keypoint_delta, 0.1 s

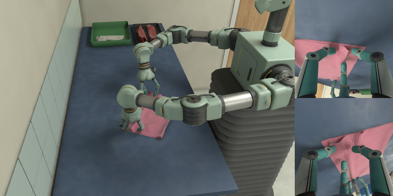R 6 849 1147, 14 95 -27, 44 -31 -84, 47, tips 0 -32 146, 27 16 146, -27 16 147. L -63 854 909, 7 95 30, -94 16 -29, 47, tips 0 32 146, 28 -16 146, -27 -16 147. Base. Camera 874, 0 61 80, 100 0 0

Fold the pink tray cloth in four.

R499488501495504511507495488t500488501i504502500m496502500 L500490500488501496511497503t500508501i506497501m496498499 B500500500
